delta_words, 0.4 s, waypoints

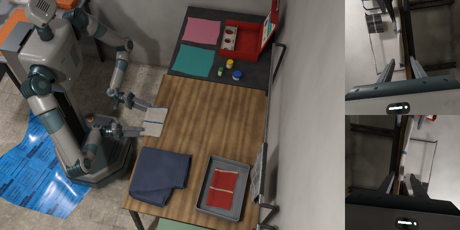R -223 1629 937, 100 4 -2, 4 -100 -1, 55. L -183 1631 1108, 91 4 -42, -4 100 1, 55. Base. Camera 2436, -2 84 54, 100 2 0

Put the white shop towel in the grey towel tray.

R right 0 tipaway 0 close 11 L right 1 tipaway 0 close 11 B500500500
